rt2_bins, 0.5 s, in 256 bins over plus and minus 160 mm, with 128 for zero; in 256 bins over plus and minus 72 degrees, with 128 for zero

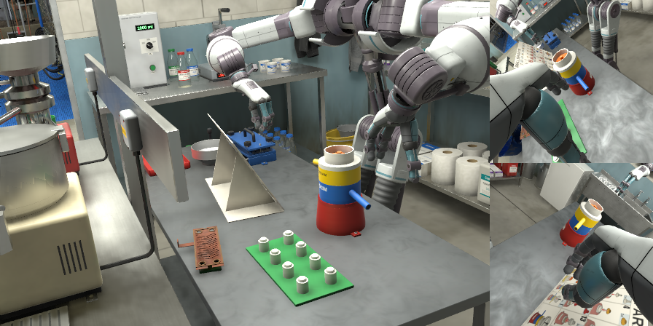R 425 -36 242, -2 2 -100, -18 98 2, 19, tips 21 38 153, 33 78 154, 9 78 154. L 425 682 304, 0 0 -100, 17 99 0, 119, tips 21 22 147, 30 -137 149, 5 -138 150. Base. Camera 1121 1533 716, -35 -88 -34, -91 40 -9

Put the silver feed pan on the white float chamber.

0 145 37 117 128 127 146 213 128 128 128 128 128 128 128 128 128 128 128 128 128 128 128 0 128 128 128 128 128 128 128 128 128 128 128 128
